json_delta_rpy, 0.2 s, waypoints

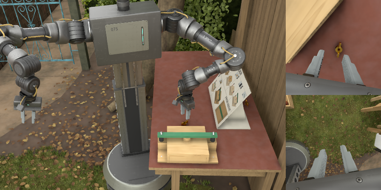R 418 -516 1133, 1 -26 -96, 2 -96 27, 31. L 288 274 897, 0 0 -100, -96 -29 0, 40. Base. Camera 1477 -125 1968, -80 11 -59, 17 98 -5

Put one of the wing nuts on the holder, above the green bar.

{"right": {"position": {"x": 0.2, "y": -0.2, "z": -0.3}}, "left": {"position": {"x": -18.4, "y": 4.4, "z": -27.1}, "rotation": {"roll": 0.0, "pitch": 0.0, "yaw": 4.0}, "grip": 0.34}, "base": {"forward": 0.1, "left": 0.0, "turn_left": 0.0}}
